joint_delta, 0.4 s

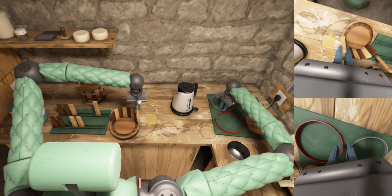R joints 120 82 -123 88 -87 86 -103, 681 -775 982, 0 0 -100, 95 31 0, 26. L joints 116 15 -101 110 112 -78 87, 594 -153 1119, 0 0 -100, 6 100 0, 8. Torso joints 644. Base. Camera -91 -176 1873, 71 -4 -70, -5 -100 0

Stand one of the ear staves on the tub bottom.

R500501500499500499498500 L475503474519461529516492 B500500500
